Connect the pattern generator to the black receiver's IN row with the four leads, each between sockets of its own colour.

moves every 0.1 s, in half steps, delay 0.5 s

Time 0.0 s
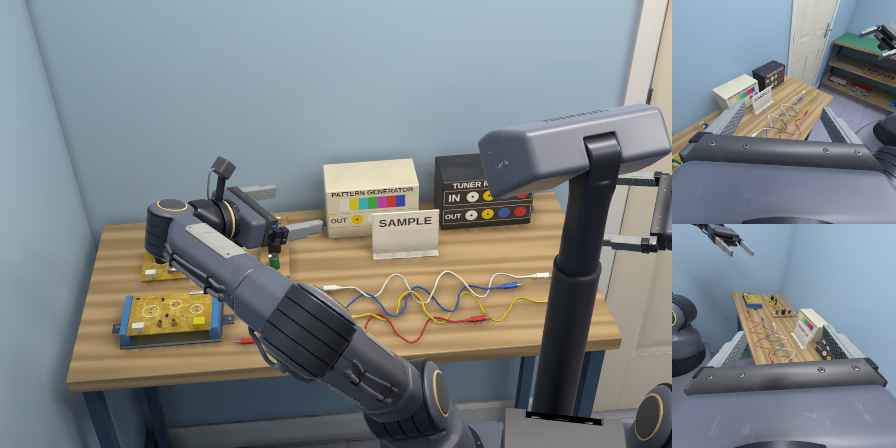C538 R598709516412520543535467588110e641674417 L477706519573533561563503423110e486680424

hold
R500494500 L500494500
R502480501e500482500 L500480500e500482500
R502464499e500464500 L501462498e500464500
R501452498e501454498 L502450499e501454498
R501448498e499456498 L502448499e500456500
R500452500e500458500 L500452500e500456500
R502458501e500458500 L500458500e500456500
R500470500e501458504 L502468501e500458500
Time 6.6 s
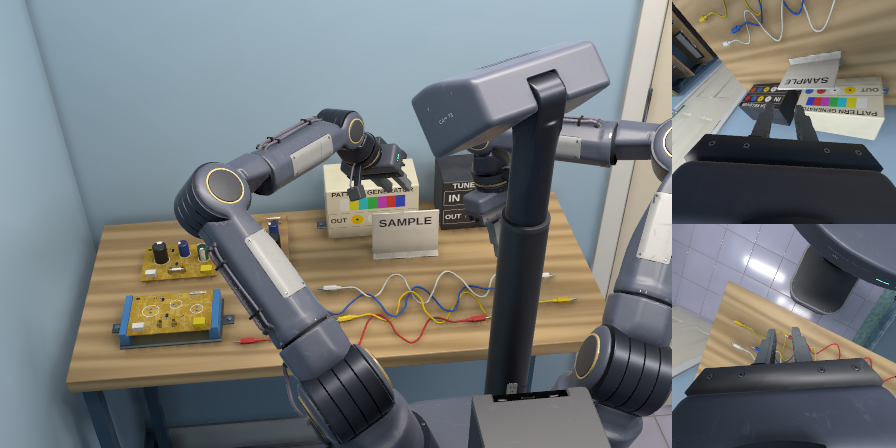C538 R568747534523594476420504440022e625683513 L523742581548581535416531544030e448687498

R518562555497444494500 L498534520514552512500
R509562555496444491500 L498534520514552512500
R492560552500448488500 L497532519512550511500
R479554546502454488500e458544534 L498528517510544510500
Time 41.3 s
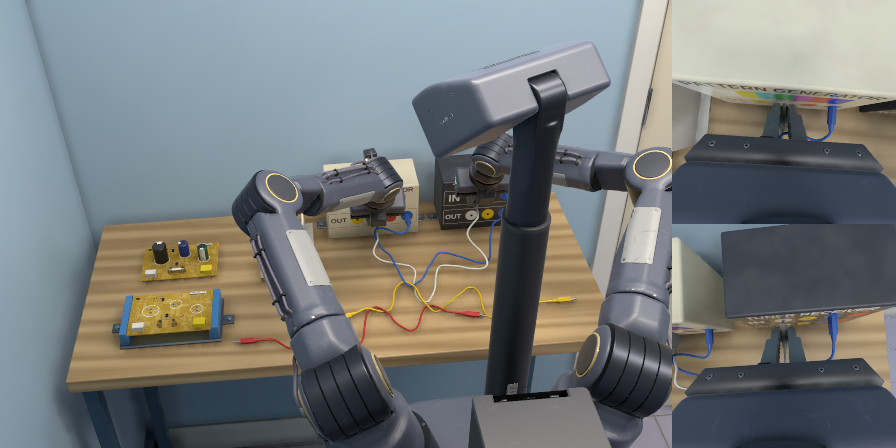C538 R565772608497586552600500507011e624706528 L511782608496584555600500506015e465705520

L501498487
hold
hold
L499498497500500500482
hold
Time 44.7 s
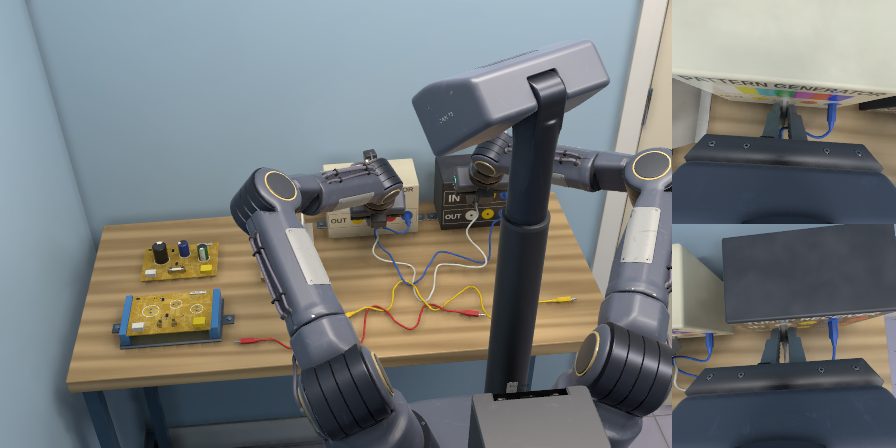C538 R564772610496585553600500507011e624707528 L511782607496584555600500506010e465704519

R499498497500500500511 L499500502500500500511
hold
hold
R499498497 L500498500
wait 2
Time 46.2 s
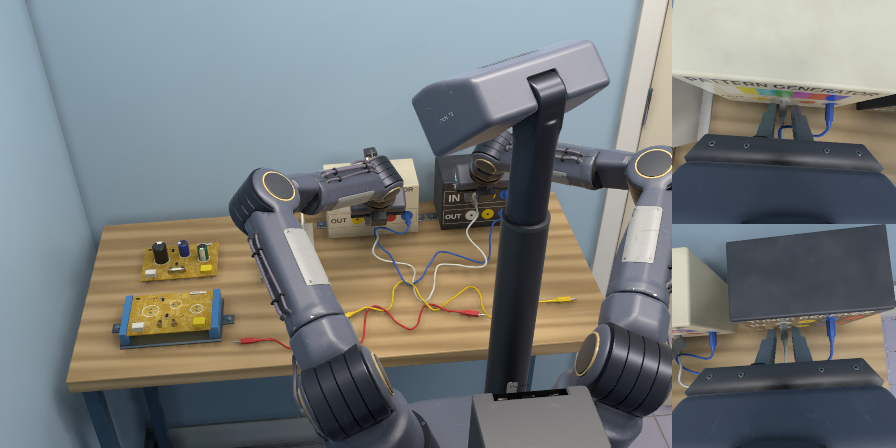C538 R565769608497585553600500506022e625704527 L511780606496584555600500507021e464703518

R534518439500546500500 L488504439500438500500e527496506
R538522443498548499500 L485508439498438499500e527500508
R540524444497548501500 L484510438498438499500e525502509
R540524444499548502500 L484512438498438499500e518504508
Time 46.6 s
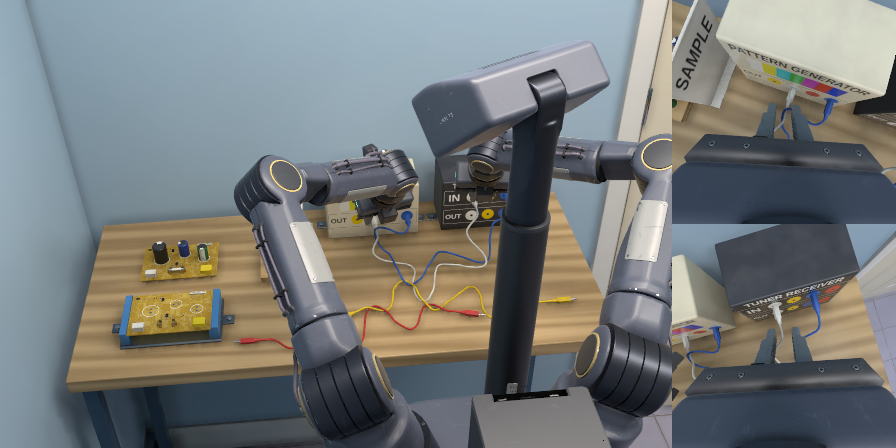C538 R567763597509585552599500484022e624697523 L510773597481584550593500536021e469695516

R540524440500548500500 L482512438498436499500e516506509
R539524442498548499500 L482512438498438499500e511508508
R539526442498548499500 L484514438498438499500e506510506
R538526443499548502500 L484514438500438500500e502510505
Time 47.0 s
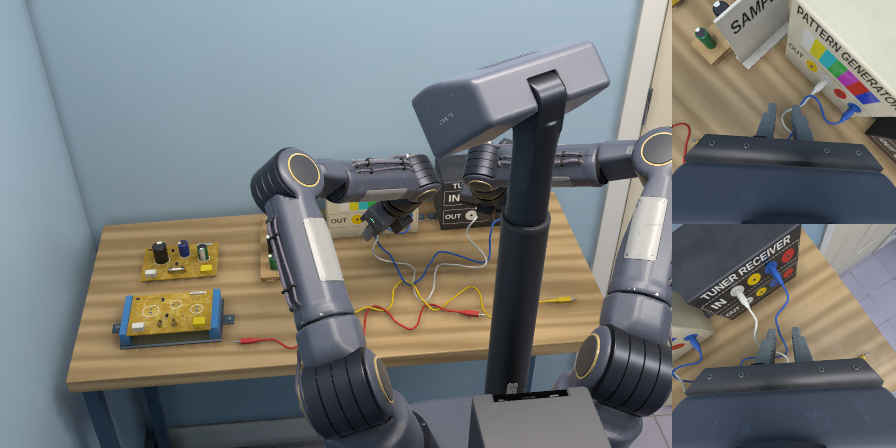C538 R573767585525585546588500452022e623692521 L508774585461585536568500573021e475693517

R539524442499546502500 L486512438500438500500
R538522443500546500500 L486512438499438497500
R534522446498544499500e511510501 L488512443499440497500
R531520448500542500500e513512501 L489510449501446498500
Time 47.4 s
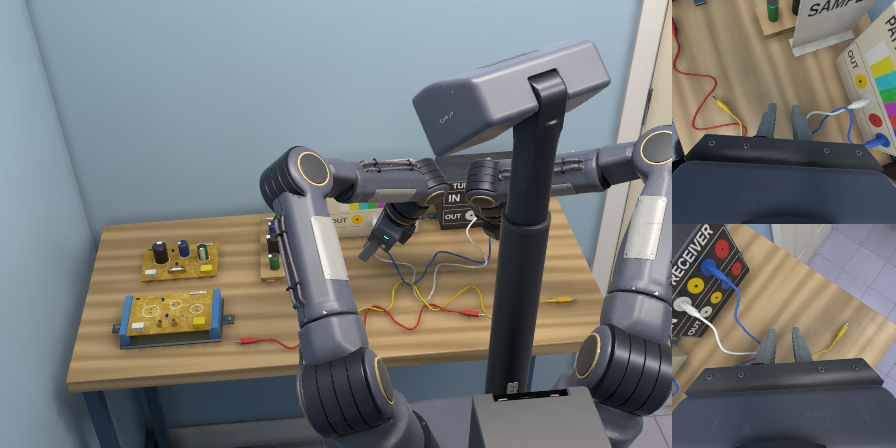C538 R582772573539585534566500425022e623692521 L504777572450585515529500596021e478693518

R525516459499534502500 L494508458500458500500
R516510470500524500500 L495506468500470500500
R511508481 L495504479500482500500
R508506486 L496502486
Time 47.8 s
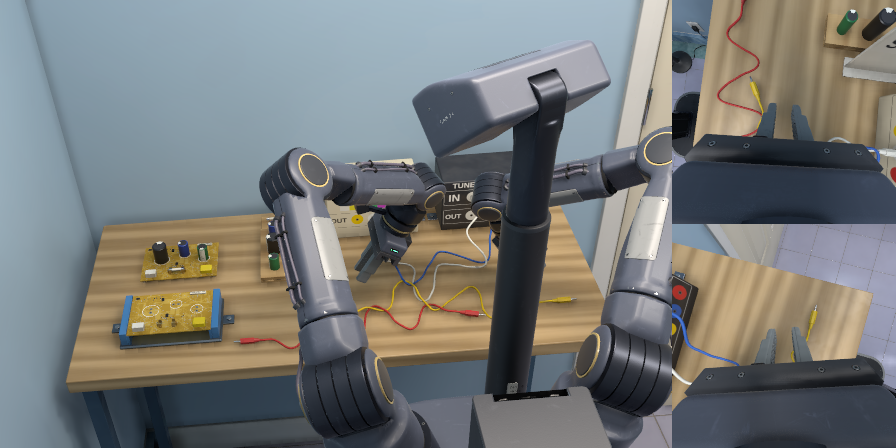C538 R590778561548586519537500407022e625692520 L501780559449586492484500599021e477694519

R505502491 L499500490
L499500493
hold
hold
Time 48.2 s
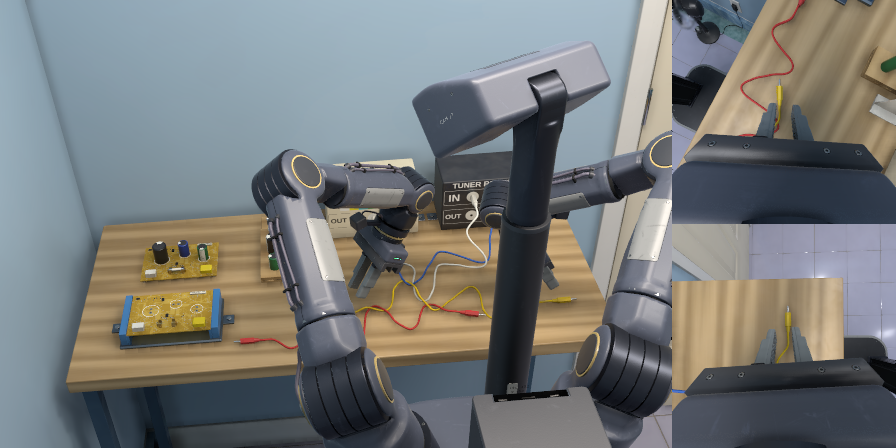C538 R595781553551586507512500401022e628693519 L500782550455586477454500589021e475694518

hold
hold
hold
R500498500
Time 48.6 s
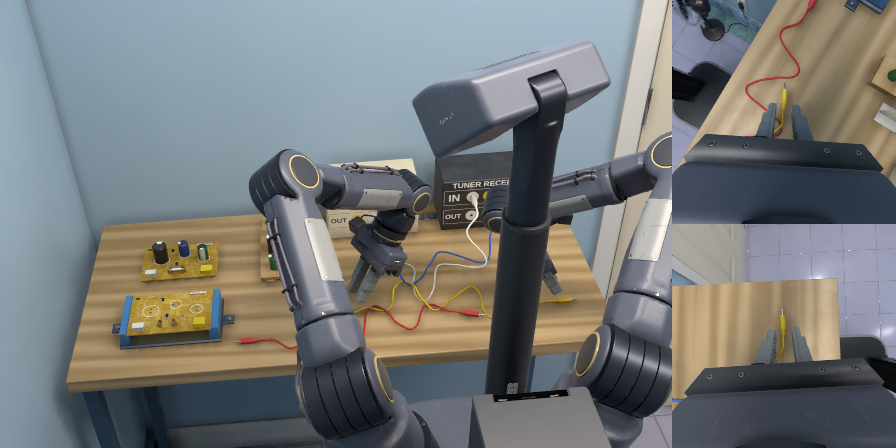C538 R597782551551586506511500401022e628693519 L499782548456586475451500587021e474694517

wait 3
R506512501500502500500 L491510495
R514524503500506500500 L484522491500498500500
R520534504500506500500 L479534488500496500500
R521538503500504500500 L480538487500496500500
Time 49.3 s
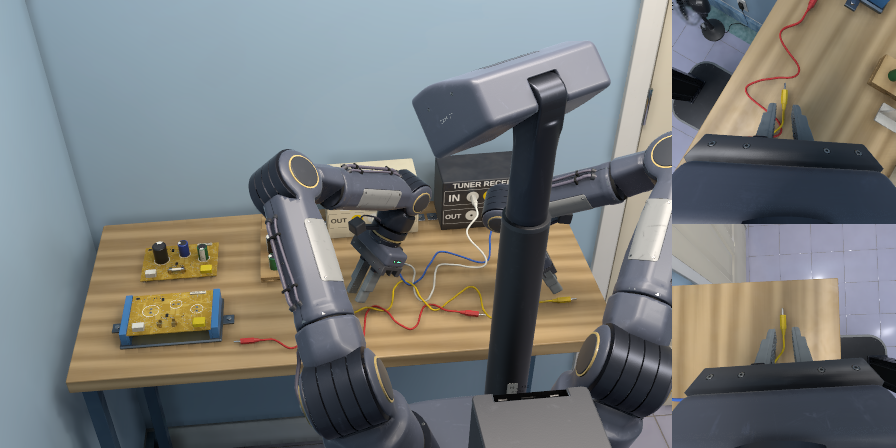C538 R596782551551586506512500401022e628693519 L499783548456586475451500587021e474694517

R518532501 L483532489
R513522501 L487522491e486516504
R507510499 L494510494
hold
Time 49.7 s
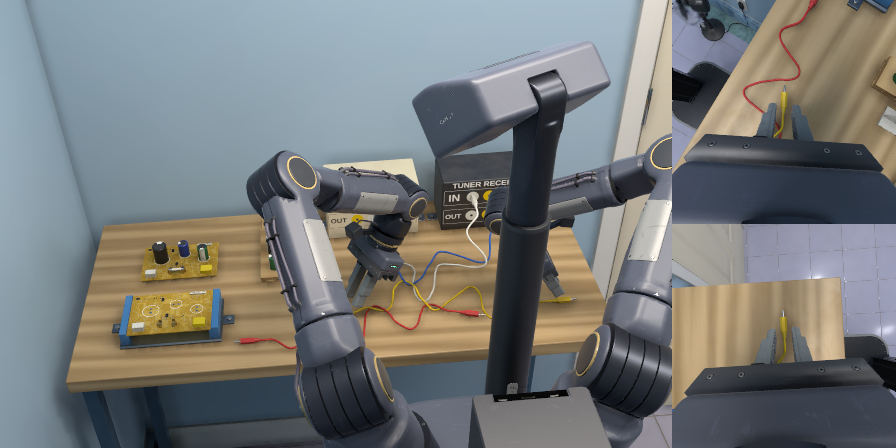C538 R598786552551586505509500400022e629694520 L497786548456586475450500587021e473695517

hold
R499500497500500500488 L498498499500498500489
hold
hold
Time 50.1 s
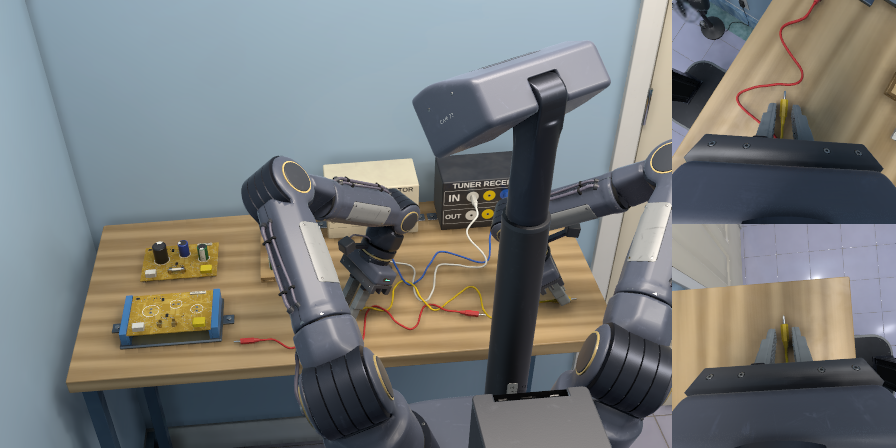C538 R602792553551586504508500400022e630698521 L494792546456586474449500586021e470698518

hold
hold
hold
L501500498
R498502499 L501504498
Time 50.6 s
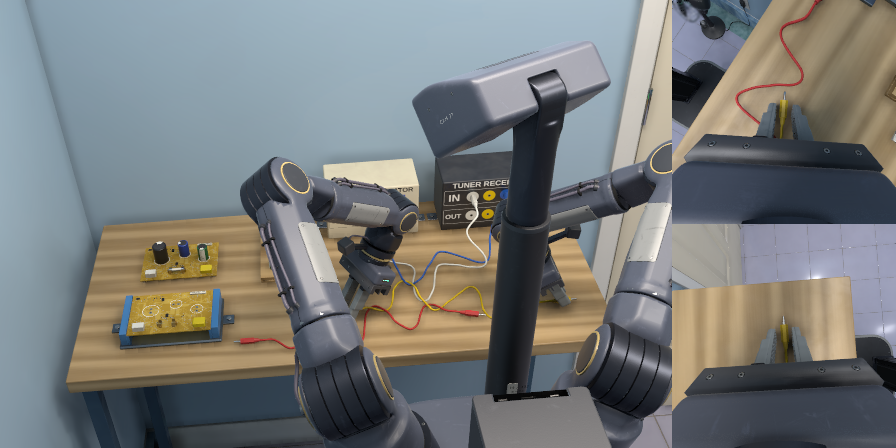C538 R602792553551586504508500400022e630698521 L494792546457586474449500586021e470698518

R498508499500500500494 L501508498500500500494
R498508499500500500494 L499508497501500498494
R500508500501500503494 L499506497501500498494
Re508512502 L499504497500500500500
